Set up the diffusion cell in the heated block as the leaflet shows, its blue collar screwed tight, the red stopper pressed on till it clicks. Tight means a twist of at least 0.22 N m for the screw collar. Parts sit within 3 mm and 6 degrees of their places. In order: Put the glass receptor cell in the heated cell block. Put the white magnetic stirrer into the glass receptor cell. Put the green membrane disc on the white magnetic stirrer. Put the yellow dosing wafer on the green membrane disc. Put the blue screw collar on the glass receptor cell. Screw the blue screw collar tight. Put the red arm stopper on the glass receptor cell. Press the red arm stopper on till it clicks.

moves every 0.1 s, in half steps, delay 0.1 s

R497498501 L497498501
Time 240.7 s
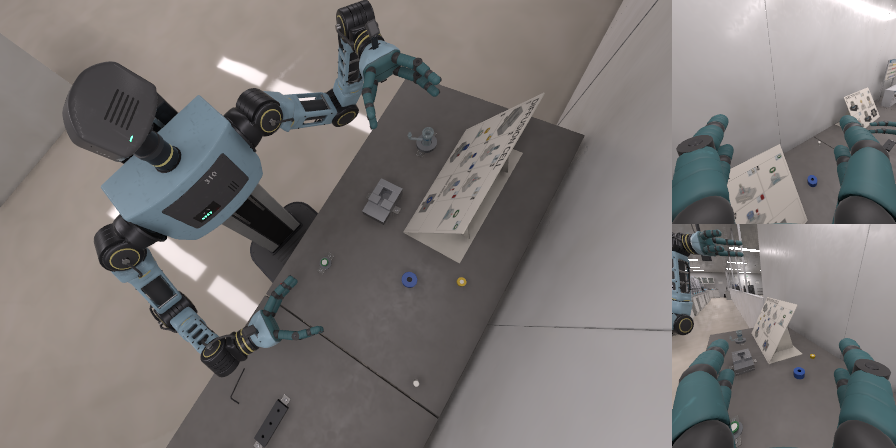C569 R446681262585507551552501414112t519434631i519566631m481566631r481434631e337713260 L508628354539507408408509462112t519566631i519434631m481434631r481566631e465697410

R497494501 L496494500
R497482501e500484500 L496482500e500484500
R497466501e500466500 L496466500e498468499
R496450500e500452500 L497448501e500450500
R496438500e502446497 L497438501e505440503
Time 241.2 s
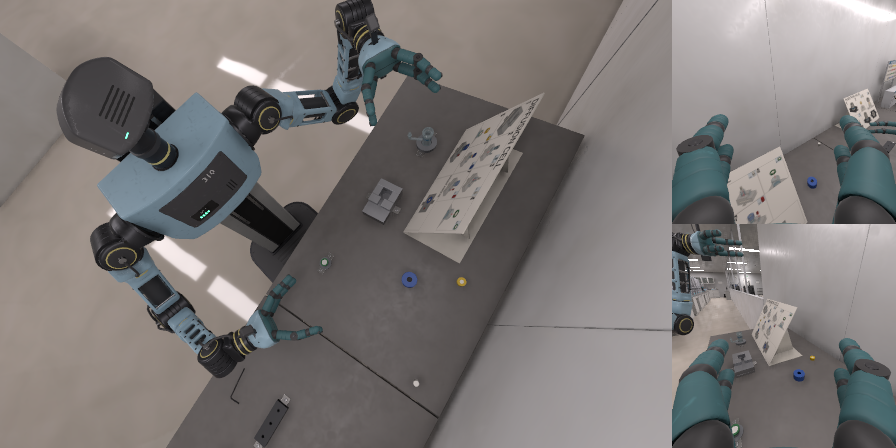C569 R446677262585507551552501414112t519434631i519566631m481566631r481434631e337710260 L508624354538507408408509462112t519566631i519434631m481434631r481566631e465694410

R497438501e503446495 L497436501e505440503
R497444501e501448498 L497444501e502446501
R497448501e500450500 L497448501e500450500
R497450501e500450500 L496450500e498452499
R497450501e502450501 L496448500e500452500
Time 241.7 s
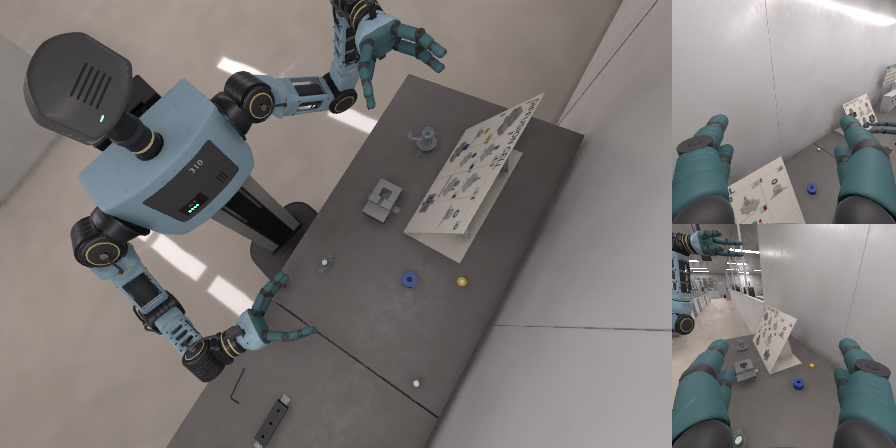C569 R446664262585507551552501414112t519434631i519566631m481566631r481434631e337698259 L508611354538507408408509462112t519566631i519434631m481434631r481566631e465682411

R497450501e502450501 L496450500e500452500
R496456500e500452504 L497456501e497456498
R496470500e497462505 L496470502e493470496
hold
R497496501
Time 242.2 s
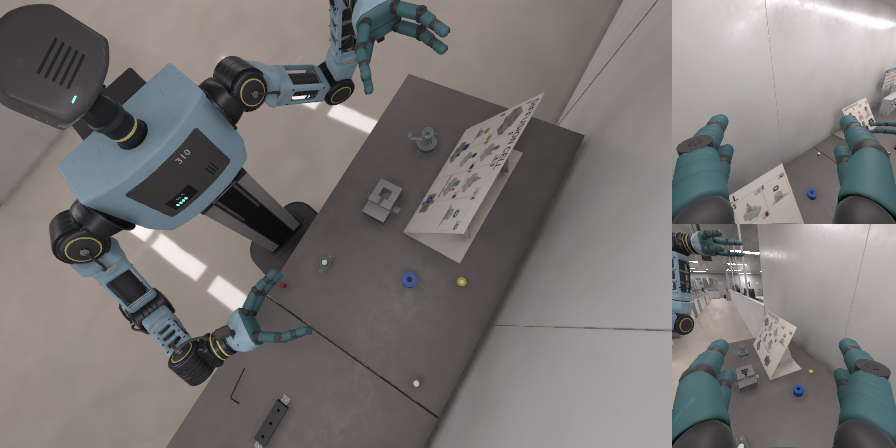C569 R446655262585507551552501414112t519434631i519566631m481566631r481434631e337688260 L508602354539507408408509462112t519566631i519434631m481434631r481566631e465671410

hold
hold
hold
hold
B500502500
B500510500
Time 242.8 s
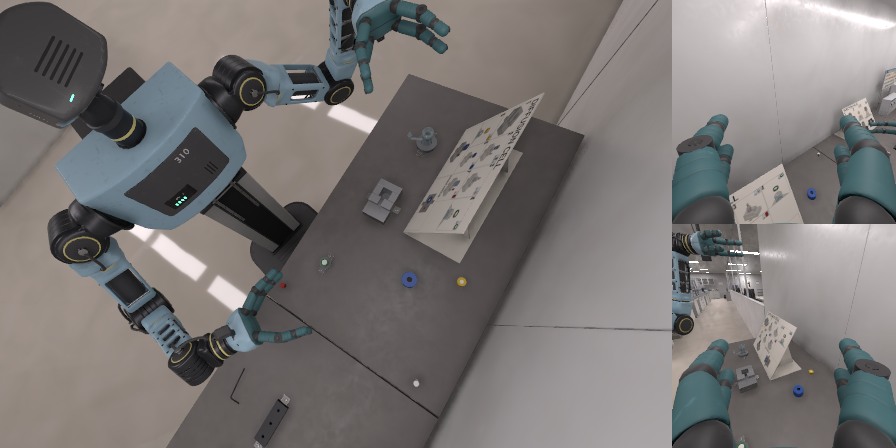C569 R446654262585507551552501414112t519434631i519566631m481566631r481434631e337687260 L508602354538507408408509462112t519566631i519434631m481434631r481566631e465671410

L497498501 B500521500
B500532500
B500541500
B500548500
B500553500
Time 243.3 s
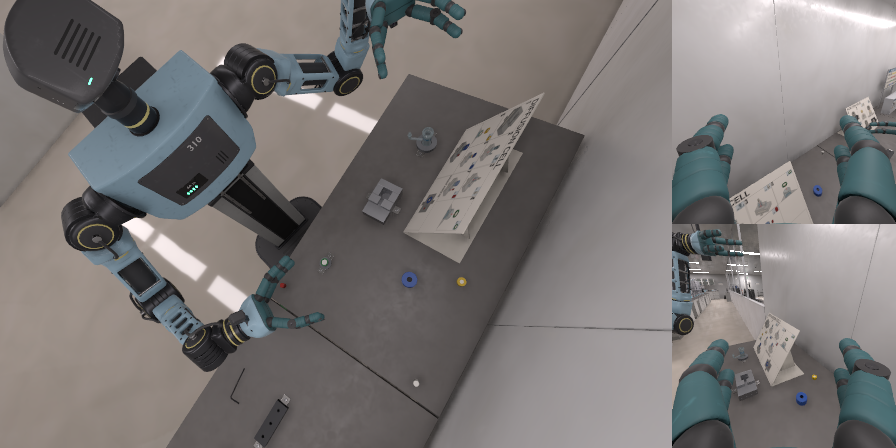C569 R454654270585507551552501414112t519434631i519566631m481566631r481434631e346687269 L516602362539507408408509462112t519566631i519434631m481434631r481566631e474671419

B500556500
B500556500
B500553500
B500548500
B500541500
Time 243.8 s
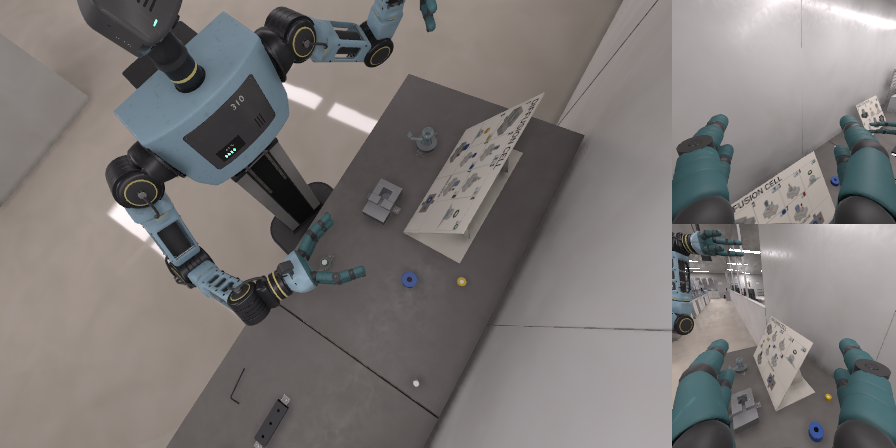C569 R476654292585507551552501414112t519434631i519566631m481566631r481434631e367687290 L538602384538507408408508462112t519566631i519434631m481434631r481566631e494671440

B500531500
L492496495 B500520500
B501509501
B507504508
B519506523
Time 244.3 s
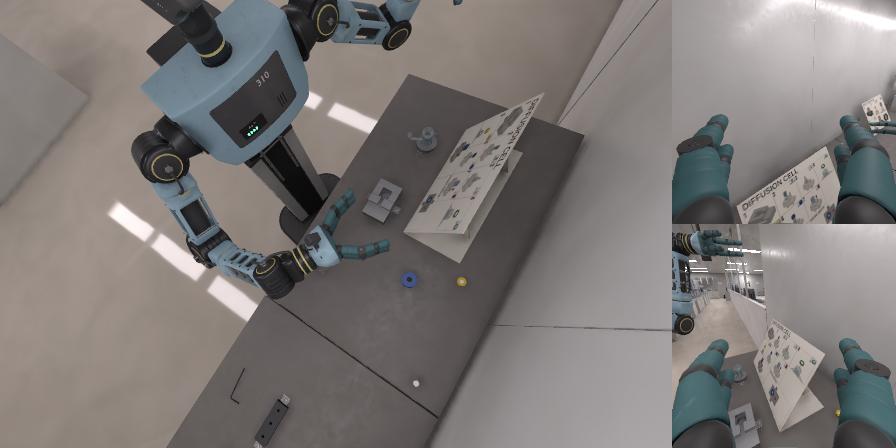C569 R486654303585507552552501414112t519434631i519566631m481566631r481434631e377687301 L549602395539507408408508462112t519566631i519434631m481434631r481566631e505671451

B531512540
B539516550
B542517552
B538515547
B528511536
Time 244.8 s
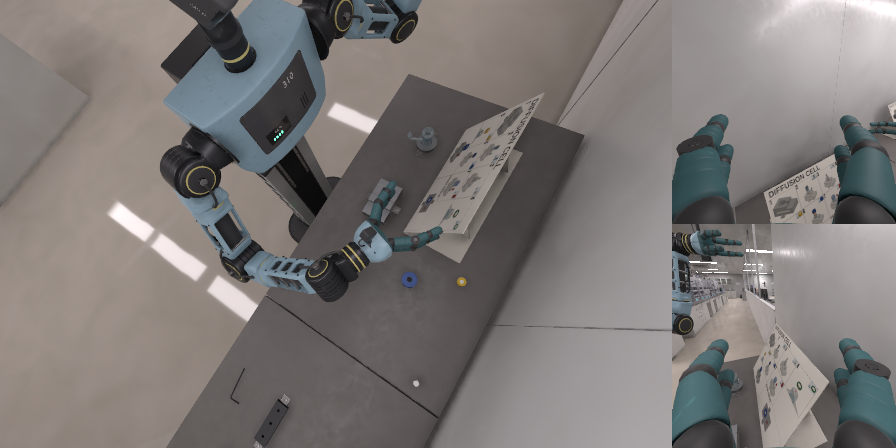C569 R515655307577507563563501423112t519434631i519566631m481566631r481434631e407687291 L563602408551507415414508449112t519566631i519434631m481434631r481566631e511671457

B514505519
hold
hold
hold
hold
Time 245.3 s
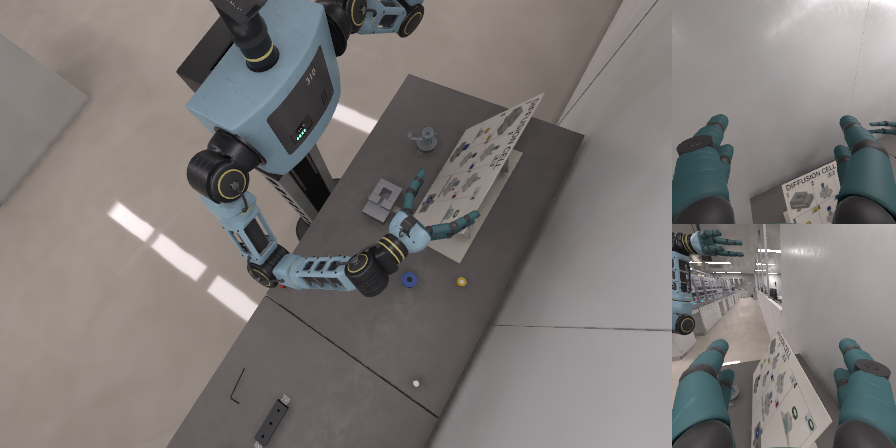C569 R526654312573507568569501427112t519434631i519566631m481566631r481434631e420687288 L567602415557507418418509444112t519566631i519434631m481434631r481566631e514671461

hold
hold
hold
hold
hold
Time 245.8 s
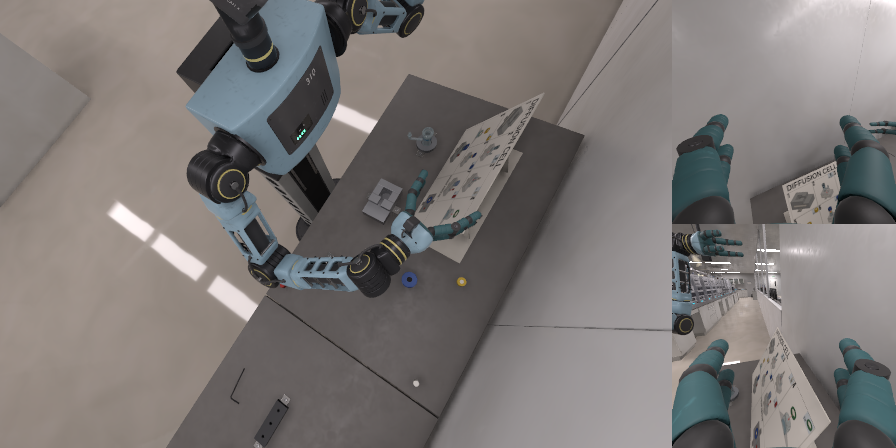C569 R527654312573507568568501427112t519434631i519566631m481566631r481434631e421687288 L569602415557507418418508444112t519566631i519434631m481434631r481566631e514671461

hold
hold
L494512491503506502500t500498500i500503500m500503500r500497500
L486528481508512505500t500488500i500512500m500512500r500488500
L474556467518522509500t500488500i500512500m500512500r500488500
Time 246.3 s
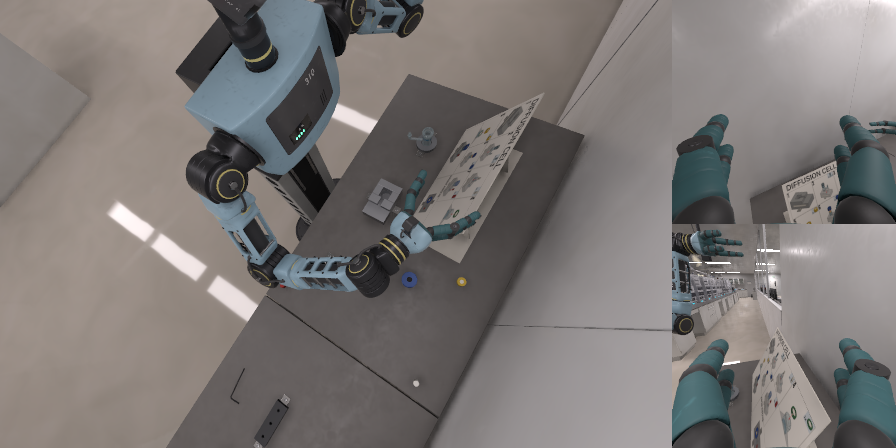C569 R527654312573507568568501427112t519434631i519566631m481566631r481434631e421687288 L568603415556508418417509444112t519566631i519434631m481435631r481565631e514671461

L467580455525530513500t500489500i500511500m500511500r500489500
L462594452529536514500t500489500i500511500m500511500r500489500
L459600453529538514500t500489500i500511500m500511500r500489500
L458602459530538512500t500489500i500511500m500511500r500489500
L456604465531538510500t500489500i500511500m500511500r500489500
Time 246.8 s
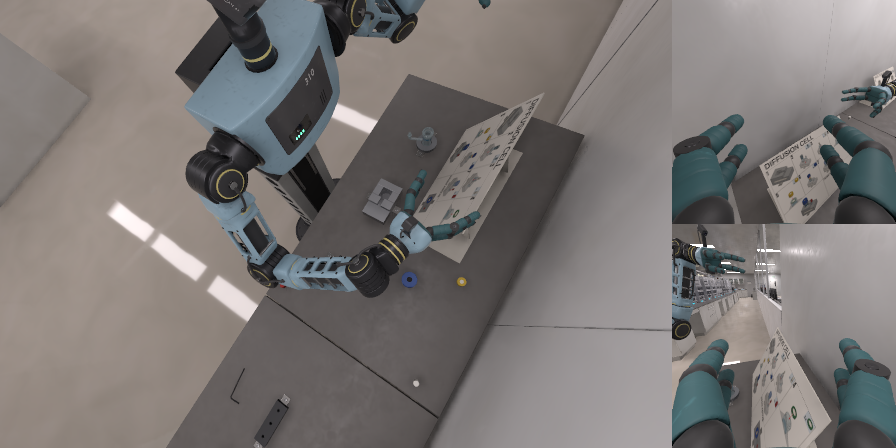C569 R527654312573507568568501427112t519434631i519566631m481566631r481434631e421687287 L561621405536527411407509466079t519547631i519452631m481452631r481548631e510675460

L456604469535538508500t500489500i500511500m500511500r500489500
L454604471533538507500t500489500i500511500m500511500r500489500
L456606476535538505500t500495500i500512500m500512500r500489500e466492531
L456608479534536503500t500495500i500505500m500505500r500495500e466488535
L456608484536538499500t500496500i500505500m500505500r500495500e468476546
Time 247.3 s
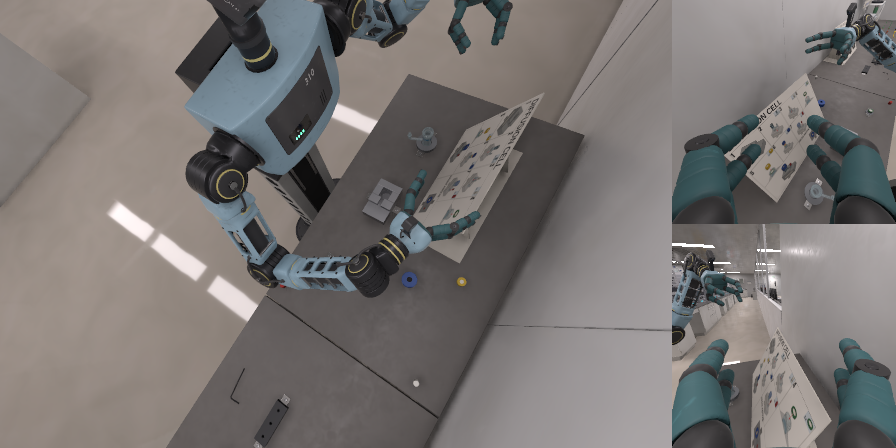C569 R527654312573507568568501427112t519434631i519566631m481566631r481434631e421687287 L551646398507550414400508496047t519531631i519468632m481468632r481532632e503678462

L455608488534538498500t500493498i500508498m500508498r500491498e475472543
L458610492535538497500t500499499i500502499m500502499r500498499e482472536
L459610493535538494500r500499500
L460610496534540491500t500502501
L459610498535540489500
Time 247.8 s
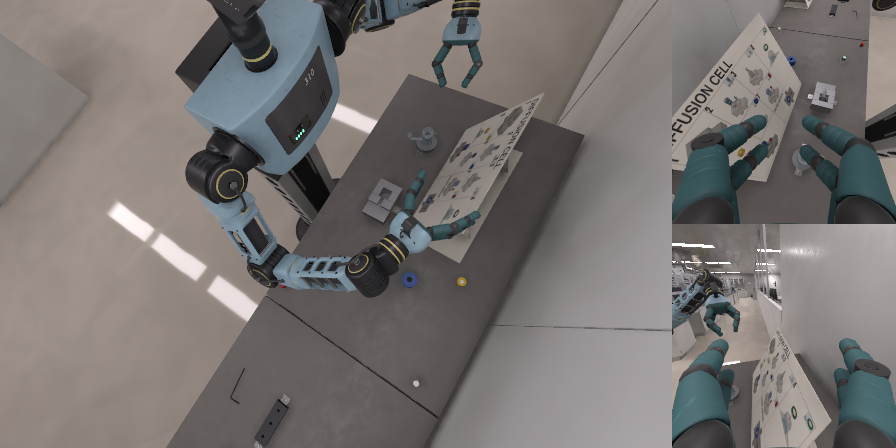C569 R527654312573507568568501427112t519434631i519566631m481566631r481434631e421687287 L542672396485572432404506528037t519527630i519474631m481474631r481526631e497673470

L460612503537542486500
L462612504538544481500
L466610509538550477500
L469610511539554473500
L478602512540556466500
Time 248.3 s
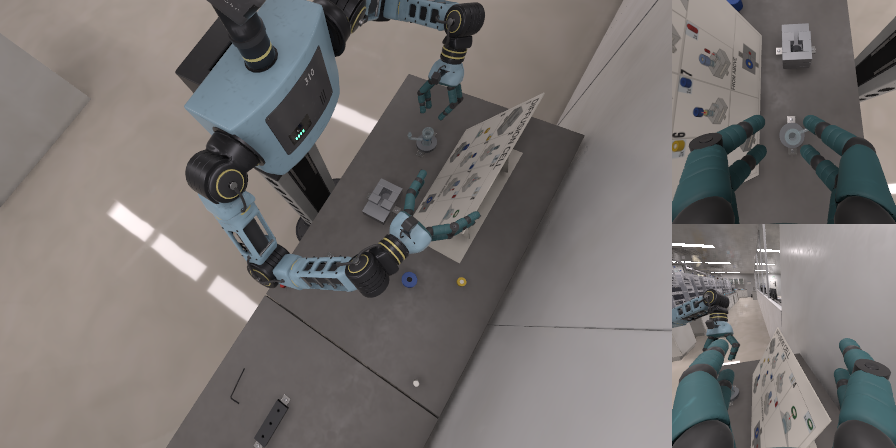C569 R527654312573507568568501427112t519434631i519566631m481566631r481434631e421687288 L533698396476590462420504560039t519528631i519473631m481473631r481527631e498668474

L485590512538556463500
L495568508530550464500e551468495
L500548504522542469500e539480491
L502530501515530476500e525492490
L502516501510520485500e513500491
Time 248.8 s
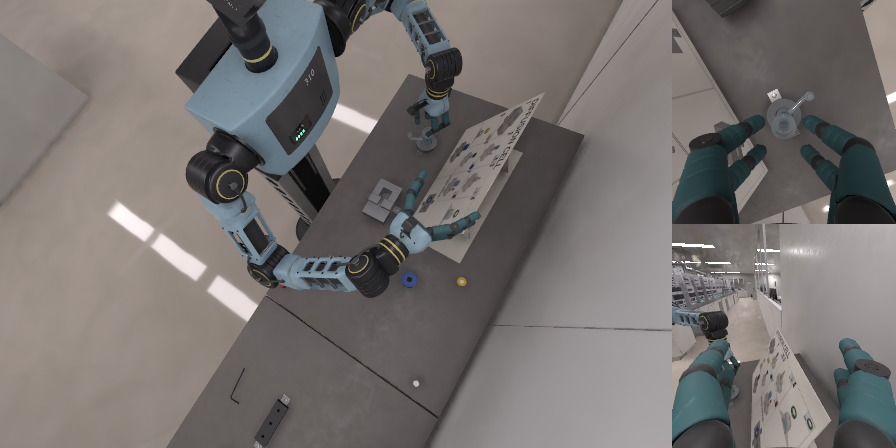C569 R527654312573507568568501427112t519434631i519566631m481566631r481434631e421687287 L531718399493600495452501588039t519528631i519473631m481473631r481527631e509660474

L500508500505512492500
hold
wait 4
L497498501
L496498502
hold
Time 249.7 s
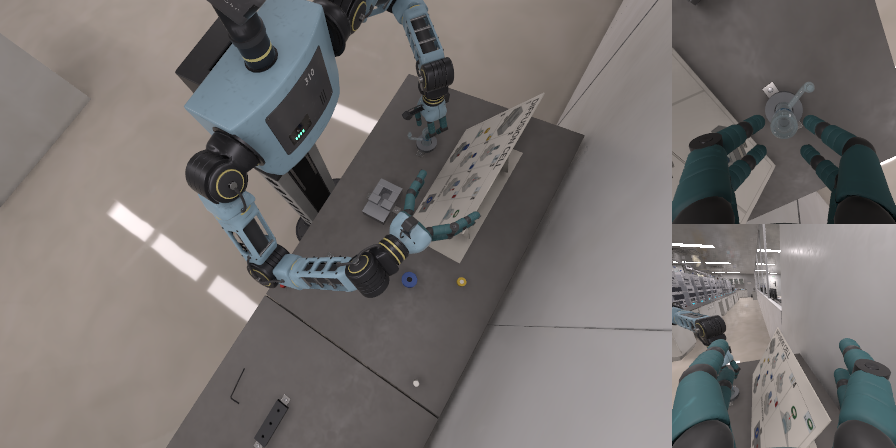C569 R527654312573507568568501427112t519434631i519566631m481566631r481434631e421687288 L532720399500600500461500592039t519528631i519473631m481473631r481527631e511661472

hold
hold
L498512499e504498500
L497524498e510494499
L497532498498498499500
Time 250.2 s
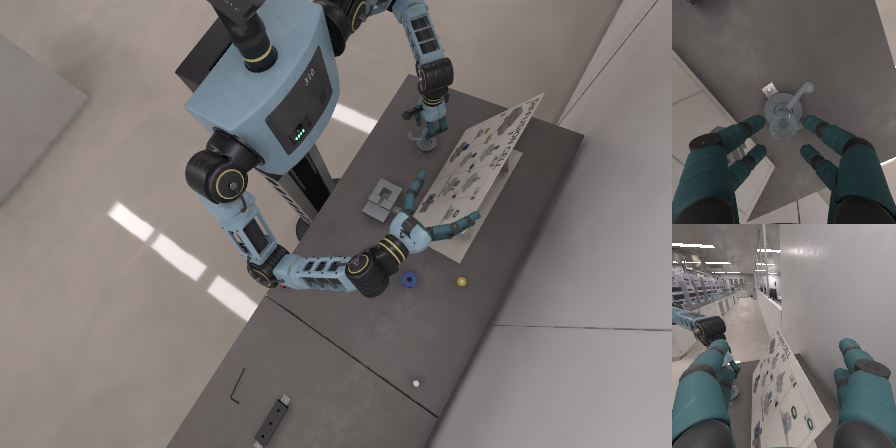C569 R527654312573507568568501427112t519434631i519566631m481566631r481434631e421687288 L532722400500600500461500592039t519528631i519473631m481473631r481527631e511660473

L497532501
L497526501
L497520501
L498514499
L498508499e504500498
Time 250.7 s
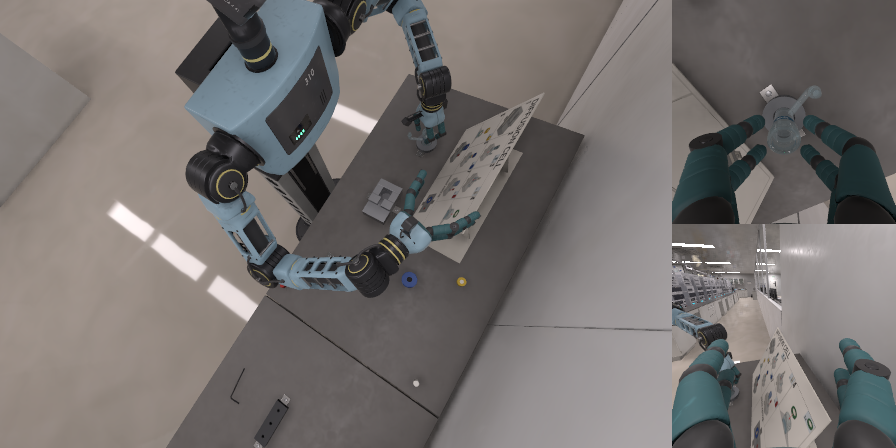C569 R527654312573507568568501427112t519434631i519566631m481566631r481434631e421687287 L532728399500600500460500592039t519528631i519473631m481473631r481527631e511661472

Le506496499
L497500501
hold
Lt500494500i500505501m500505501r500494500
Lt500488500i500511501m500511501r500488500
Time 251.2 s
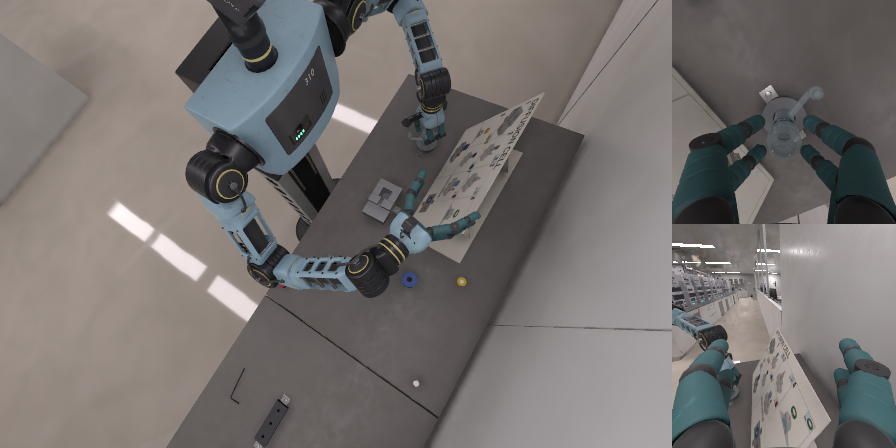C569 R527654312573507568568501427112t519434631i519566631m481566631r481434631e421687288 L532729399500600500460500592039t519527631i519473631m481473631r481527631e511660472

Lt500488500i500511500m500511500r500488500
Lt500489500i500513500m500513500r500489500
Lt500496498i500506498m500506498r500495498
Lt500494497i500509496m500509496r500491496
Lt500494497i500509496m500510495r500489495
